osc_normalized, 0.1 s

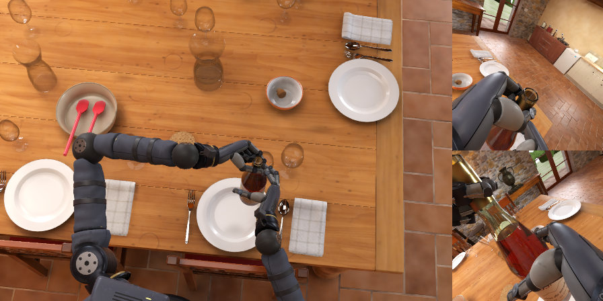R 585 154 356, -1 92 -38, 100 1 0, 96, tips 15 -15 122, 21 102 125, 4 106 125, -12 106 122, -28 104 102. L 592 130 488, 27 -85 -44, -95 -31 1, 0, tips 17 -39 122, 17 -54 123, 6 -48 63, -10 -43 56, -22 -42 51. Camera 166 -231 2056, 23 28 -93, 77 -64 0

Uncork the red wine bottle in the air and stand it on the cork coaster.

[0.000, 0.000, 0.000, 0.000, 0.000, 0.000, -1.00, 0.000, 0.000, 0.000, 0.000, 0.000, 0.000, 0.000, 0.000, 0.000, 0.000, 0.000, 0.000, 0.000, 0.000, 0.000, 0.000, 0.000, 0.000, 0.000, 0.000, 0.000, 1.00, 0.000, 0.000, 0.000, 0.000, 0.000, 0.000, 0.000, 0.000, 0.000, 0.000, 0.000, 0.000, 0.000, 0.000, 0.000]
